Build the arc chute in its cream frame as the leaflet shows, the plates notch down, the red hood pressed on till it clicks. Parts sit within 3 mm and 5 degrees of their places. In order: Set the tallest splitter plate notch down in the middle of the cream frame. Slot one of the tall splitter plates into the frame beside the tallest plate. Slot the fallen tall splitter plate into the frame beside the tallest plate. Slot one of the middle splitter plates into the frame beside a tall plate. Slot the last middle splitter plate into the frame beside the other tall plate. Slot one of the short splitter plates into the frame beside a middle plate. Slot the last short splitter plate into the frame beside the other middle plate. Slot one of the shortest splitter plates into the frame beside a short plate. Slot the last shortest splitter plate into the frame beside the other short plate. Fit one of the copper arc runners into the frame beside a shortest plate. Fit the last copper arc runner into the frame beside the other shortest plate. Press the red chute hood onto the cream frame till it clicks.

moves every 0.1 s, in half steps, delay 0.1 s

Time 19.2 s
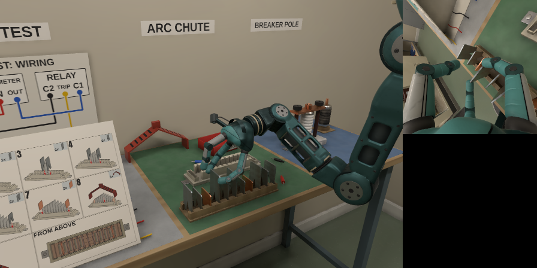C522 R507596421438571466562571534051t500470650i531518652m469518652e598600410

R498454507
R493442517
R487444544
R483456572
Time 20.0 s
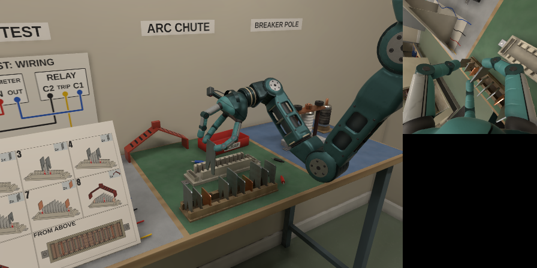C522 R505582443438571466562571534051t500470650i531518652m469518652e586594427

R543512589
R539516584
R530514570
R522512556
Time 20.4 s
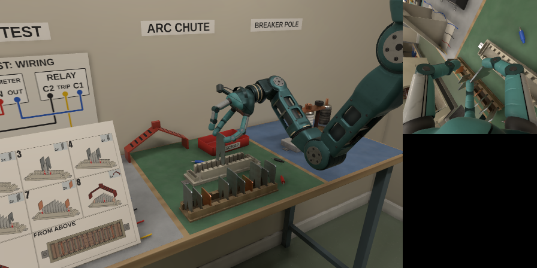C522 R514585462438570466562571534051t500470650i531518652m469518652e588591437

R514508538
R507506523
R503502510
hold
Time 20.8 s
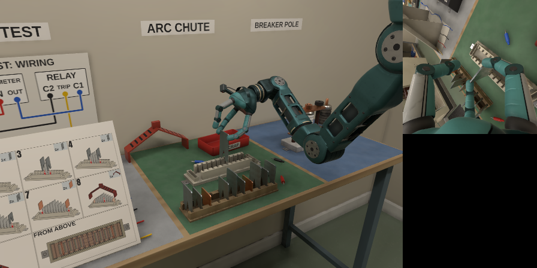C522 R517586469438571466562571534051t500470650i531518652m469518652e588589442

hold
hold
hold
hold
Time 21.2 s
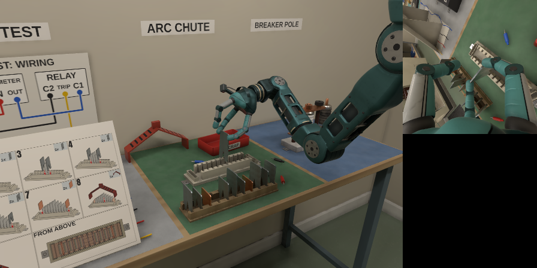C522 R517586469438571466562571534051t500470650i531518652m469518652e588589442

hold
R500502500
R500508500
R502512499
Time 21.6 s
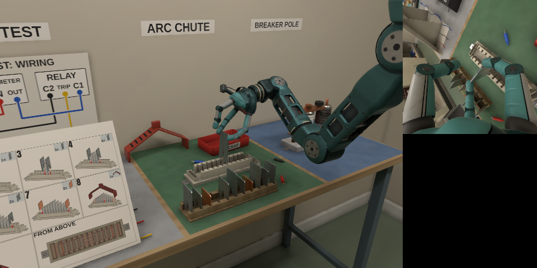C522 R517587469438571466562571534051t500470650i531518652m469518652e589589442

R502516499
R500520500
R498524501
R498524501
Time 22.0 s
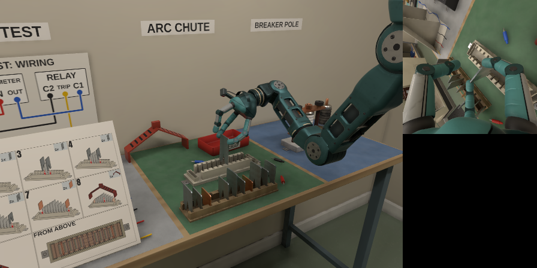C522 R517591469438571466562571534051t500470650i531518652m469518652e589590441

R499520498
R499514498
R500510500
R500506500
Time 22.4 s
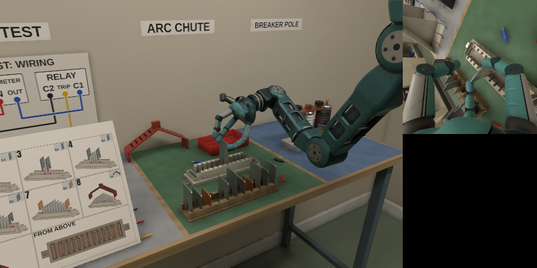C522 R516595469438571466562571534051t500470650i531518652m469518652e590590439

hold
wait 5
Rt500498500i492496498m508496498
Rt500494501i498499499m502499499
Rt500490502i503502500m497502500
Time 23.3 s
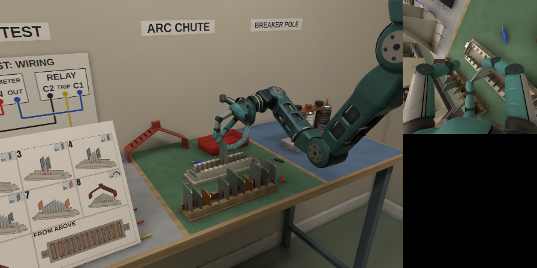C522 R516595469438571466562571534052t500469650i531518652m469518652e590590439

Ri504502501m496502501
Rt500495501
Ri502501500m498501500
R500490500t500495500i504502500m496502500
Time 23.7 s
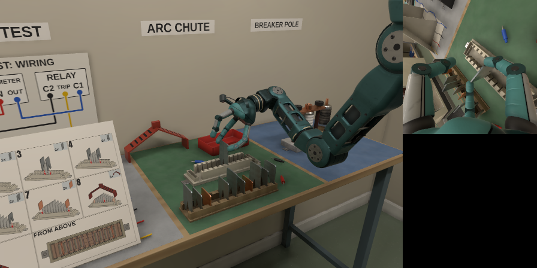C522 R516595469438571466562571534063t500460652i535520653m465520653e590590439

R502476499
R502460480
R503452457
R504458427
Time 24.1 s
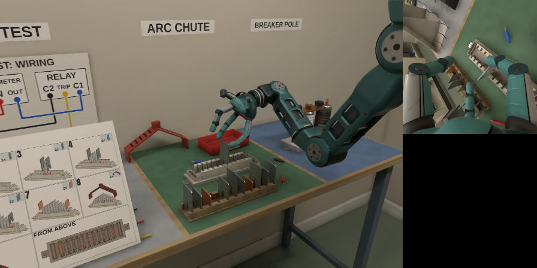C522 R517589467438571466562571534071t500456652i538522653m462522653e589590440

R505472404
R508494391
R508514391
R507530397
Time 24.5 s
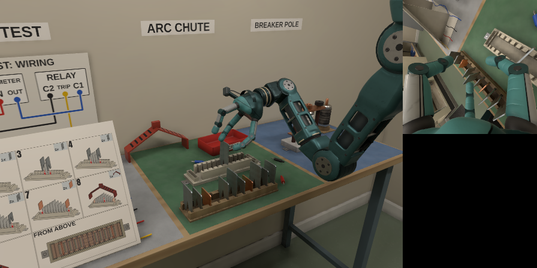C522 R518585447438571467562570534071t500456652i538522653m462522653e592595429

R507540408
R506546431
R503548457
R500542481
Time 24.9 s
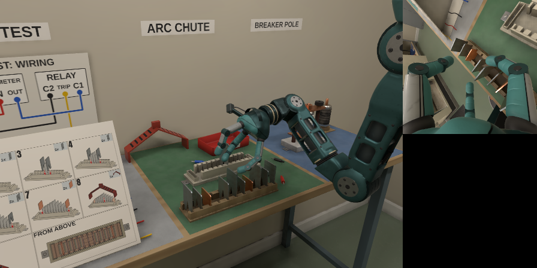C522 R519593429438571466562571534071t500456652i538522653m462522653e600600412

R500530494
R500516500
hold
R500500500
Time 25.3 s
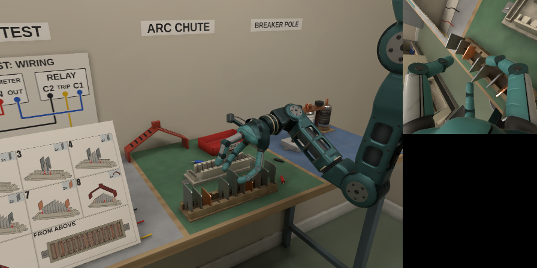C522 R519599428438571466562571534071t500456652i538522653m462522653e603601408

hold
Rt500501500i498499500m502499500
Rt500507500i493496500m507496500
R501502502t500512500i489494500m511494500
Rt500508500i494496500m506497500
R502502499t500502499i496498498m504498498
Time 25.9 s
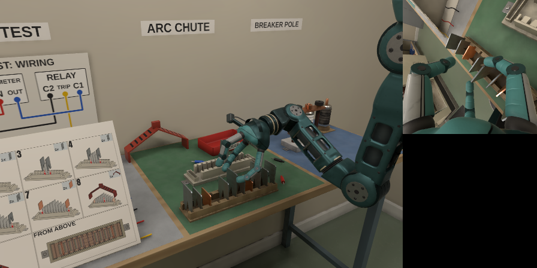C522 R519599428438571466562571534059t500462652i533519653m467519653e603600408

Rt500502499i492496497m508496497
Rt500504498i489494496m510494496
hold
hold
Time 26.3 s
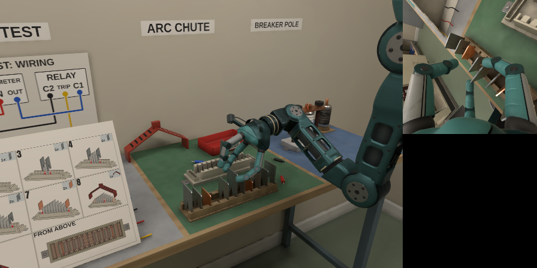C522 R519599428438571466562571534053t500467651i531518652m469518652e603601408

R500490500
R500476500
R500458506
R496442514
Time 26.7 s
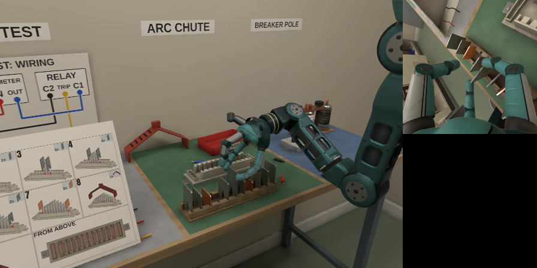C522 R519597428438571466562571534052t500469650i531518652m469518652e602600409

R489442539
R484454568
R481474592
R479492601
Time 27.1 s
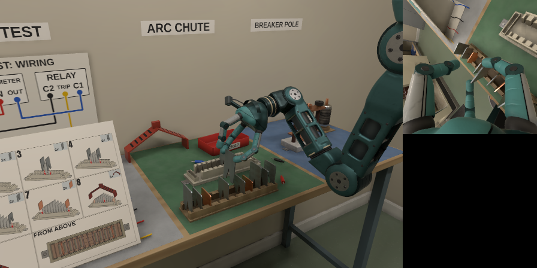C522 R517586436438571466562571534051t500469650i531518652m469518652e595598419

R483506600
R488512594t500505499i492495498m508495498
R491514578
R493512563t500498502i506503503m494503503
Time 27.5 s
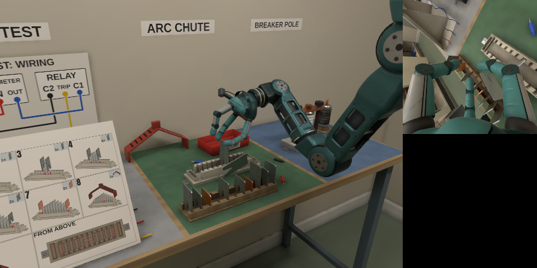C522 R514586456438570465562571534036t500470650i521512649m478512649e589593434

R495510544t500496503
R496506528
hold
R499500503
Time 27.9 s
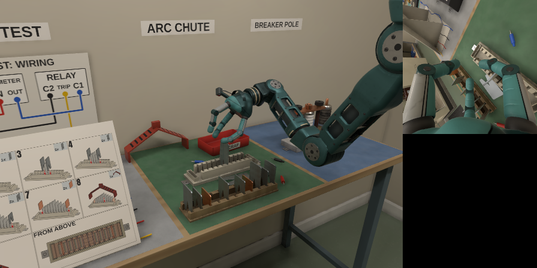C522 R513589467438571466562571534044t500469652i526515652m474515652e587589440

R500500500
hold
Rt500498500i502501501m498501501
R508500491t500492500i507504501m493504501
R517498480t500487500i511507500m489506500
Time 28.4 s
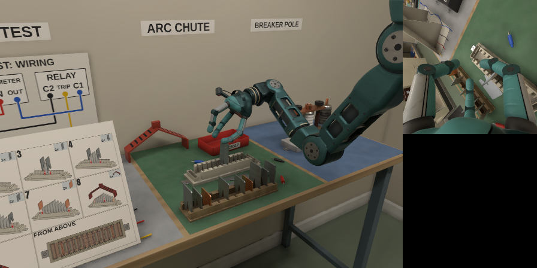C522 R513589467438571466562571534046t500468653i527516652m473516652e587589440

R534496460
R550492440
R565494425
R570500417
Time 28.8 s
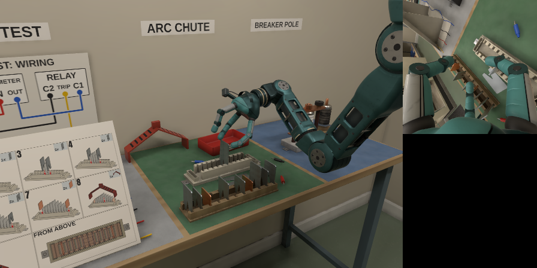C522 R519588459438571466562571534070t500456653i537522652m463522652e592593434

R569512420
R565524425
R547538443
R528546464
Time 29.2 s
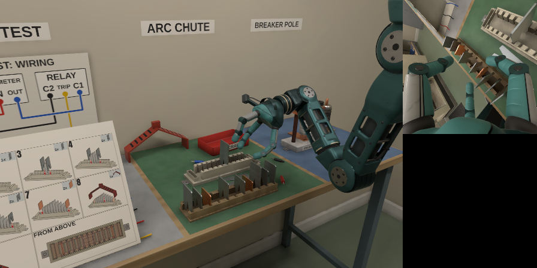C522 R534590443438571467562571534072t500455653i538522652m462522652e601599418

R514542483
R505530496
R501516502
hold
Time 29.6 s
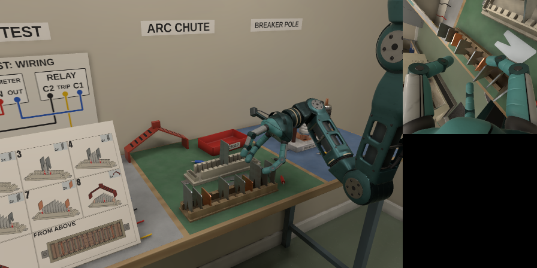C522 R538598438438571466562571534072t500455653i538522652m462522652e605601409

hold
hold
R500502500t500505500i496498500m504498500
R501502502t500510500i491495500m508495500
Rt500512500i490494500m510494500
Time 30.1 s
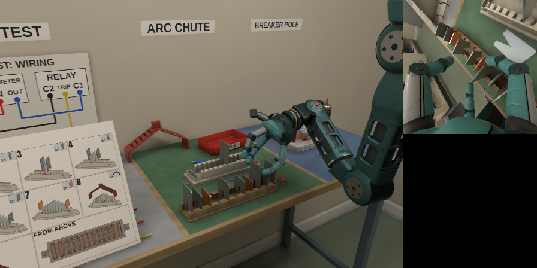C522 R538599438438571466562571534068t500458653i537521652m463521652e605601409

Rt500503499i497498499m503498499
Rt500504498i494496498m506496498
Rt500505498i490494497m510494497
Rt500506498i489494497
